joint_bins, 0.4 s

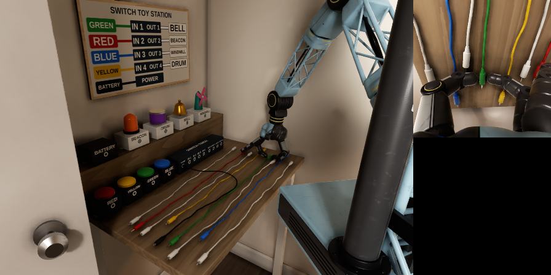R joints 11 41 15 109 -13 28 -34, 705 20 4, 6 6 -100, 70 71 9, 18, tips 0 -21 157, 30 122 159, 0 20 160, -30 122 159. Torso joints 438. Base. Camera -346 504 528, 92 -17 -35, -18 -98 0

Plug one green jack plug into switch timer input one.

127 128 128 129 128 127 129 35 128 127 129 128 128 128 128 128 128 128 128 128 128 128 128 128
